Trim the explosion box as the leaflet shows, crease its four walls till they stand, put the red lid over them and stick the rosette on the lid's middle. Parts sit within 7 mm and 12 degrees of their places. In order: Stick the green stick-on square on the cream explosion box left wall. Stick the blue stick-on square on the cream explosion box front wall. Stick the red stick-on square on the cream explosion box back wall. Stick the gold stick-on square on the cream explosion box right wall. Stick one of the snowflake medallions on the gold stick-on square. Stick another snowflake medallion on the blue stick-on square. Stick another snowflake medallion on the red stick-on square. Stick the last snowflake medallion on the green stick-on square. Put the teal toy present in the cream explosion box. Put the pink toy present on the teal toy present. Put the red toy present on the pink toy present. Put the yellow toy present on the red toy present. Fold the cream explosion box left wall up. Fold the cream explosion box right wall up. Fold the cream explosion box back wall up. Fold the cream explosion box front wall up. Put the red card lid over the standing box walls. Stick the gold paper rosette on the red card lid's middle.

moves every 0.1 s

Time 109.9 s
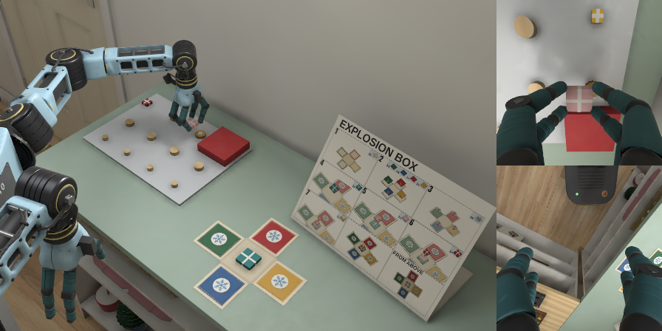C543 R423706397500600500520500598112t519434631i519566631m481566631r481434631e388665331 L458760575500600501567499574030t518524631i519477631m481477631r481524631e382705561

L523498436
L523499436
L522499436
L523499436
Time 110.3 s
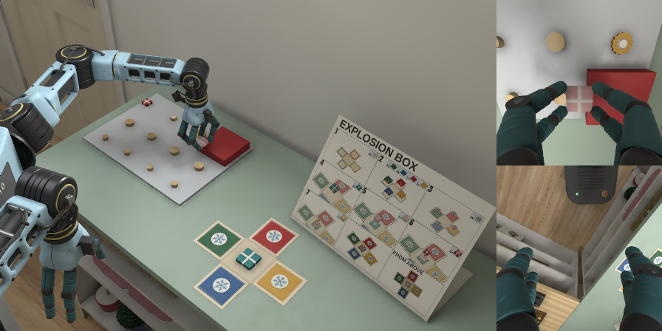C543 R423706398500600500520500598112t519434631i519566631m481566631r481434631e388664331 L466760553500600502567499574030t518524631i519477631m481477631r481524631e390702560

L523499436
L523500436
L522500436
L522499436e540483481
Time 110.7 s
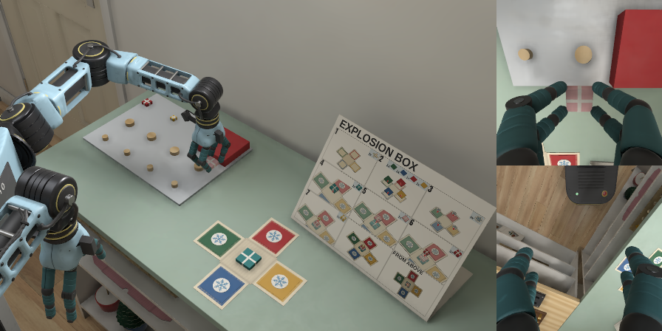C543 R423706398500600500520500598112t519434631i519566631m481566631r481434631e388664331 L474760532499600501567499574030t518524631i519477631m481477631r481524631e402697557

L523499435
L523499436499499499500
L523499436
L523499436
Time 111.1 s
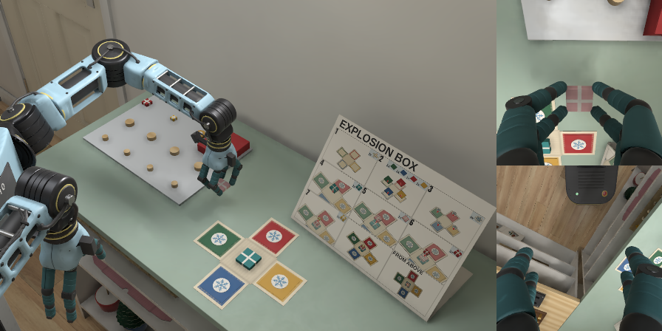C543 R423706397500600500520500598112t519434631i519566631m481566631r481434631e388664331 L482760510500600501566499575030t518524631i519477631m481477631r481524631e417692548

L522499435
L523499436e539492457
L522499436e537493453
L523499436
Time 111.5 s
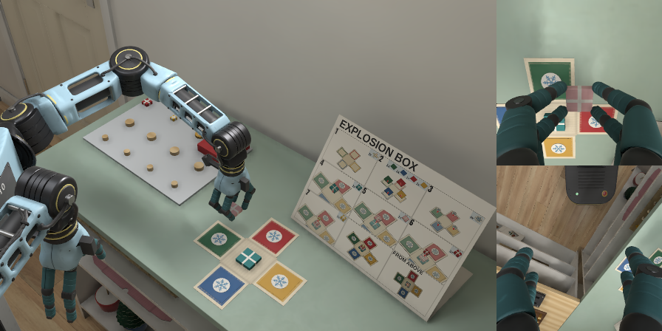C543 R423706397500600500520500598112t519434631i519566631m481566631r481434631e388664331 L490760488499600501566500575030t518524631i519477631m481477631r481524631e430689533

L522500437
L521501440
L516507453
L510513468
